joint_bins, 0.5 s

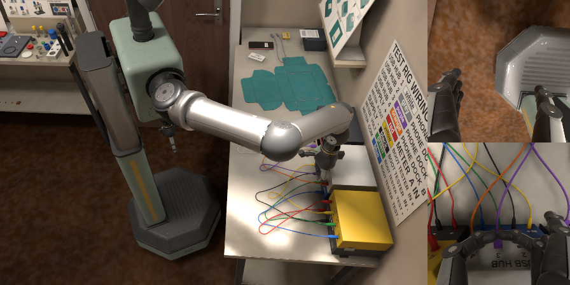R joints 114 60 -131 90 -70 13 50, 520 -455 910, -1 1 -100, 38 93 1, 0, tips 0 -11 129, 23 84 142, 0 5 131, -23 84 142. L joints 29 41 -128 90 -3 -41 -150, 98 254 470, 0 0 -100, 0 -100 0, 126, tips 0 76 145, 23 -74 147, 0 -74 147, -23 -74 147. Torso joints 730. Base. Camera -43 -900 1891, 21 58 -79, 93 -36 -2

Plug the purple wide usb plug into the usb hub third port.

134 133 129 137 122 126 131 30 128 124 128 128 136 122 128 134 129 128 135 123 128 128 128 128 129 128 128 255 128 128 128 128 128 128 128 128 128 128 128 128 128 128 128 128
